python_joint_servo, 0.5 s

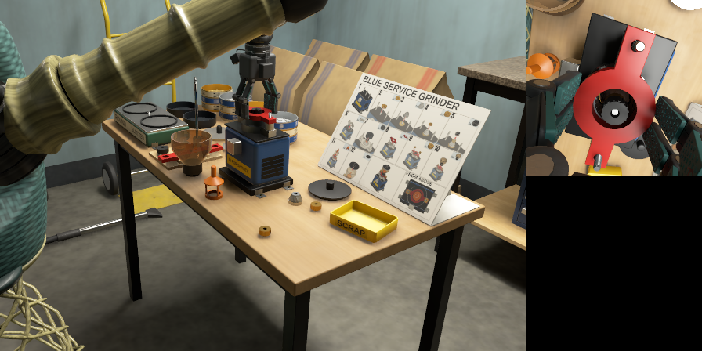R joints 122 32 59 101 -65 -74 -23, 741 -95 203, 0 0 -100, 99 -15 0, 78. Torso joints 556. Base. Camera -152 -1059 611, 63 66 -41, 73 -68 2
arm.servo_j([2.134, 0.561, 1.031, 1.766, -1.135, -1.296, -0.408])
arm.gripper.move(0.078)
torso.move(0.556)
base.move(0.000, 0.000, 0.000)

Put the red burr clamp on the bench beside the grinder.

arm.servo_j([2.173, 0.561, 1.039, 1.752, -1.096, -1.331, -0.427])
arm.gripper.move(0.074)
